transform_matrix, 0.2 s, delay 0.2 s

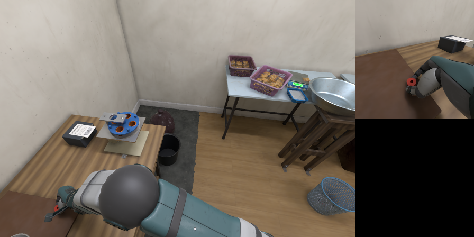R 108 695 24, -44 48 -76, 74 67 0, 11, tips 15 28 124, 15 65 125, 6 43 69. Base. Camera 19 188 729, 68 12 -72, 18 -98 0
matrix: -0.515 0.738 -0.436 0.108 0.565 0.675 0.475 0.695 0.645 -0.002 -0.764 0.024; gripper: 0.011; thumb: 0.015 0.028 0.124; index: 0.015 0.065 0.125; middle: 0.006 0.043 0.069
base: 0.000 0.000 0.000

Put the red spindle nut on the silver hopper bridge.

matrix: -0.515 0.738 -0.436 0.109 0.565 0.675 0.475 0.694 0.645 -0.001 -0.764 0.028; gripper: 0.000; thumb: 0.016 0.036 0.122; index: 0.017 0.056 0.123; middle: 0.006 0.044 0.064
